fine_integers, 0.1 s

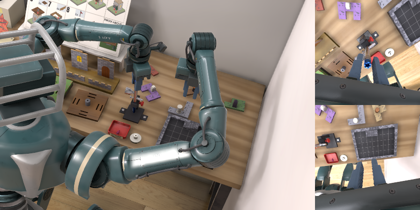R 412 -329 237, 0 0 -100, 26 -97 0, 20. L 416 -138 164, -1 0 -100, -68 -73 0, 22. Base. Camera -487 -577 1234, 61 24 -76, 47 -88 10
41157,-32929,23733,-31116,-4135,-81,1966,41563,-13841,16410,29253,-11438,-100,2225,0,0,0

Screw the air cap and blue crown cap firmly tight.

41161,-32908,23718,-31115,-4135,-79,1966,41570,-13835,16378,30999,-4999,-92,2925,-26,-2,0
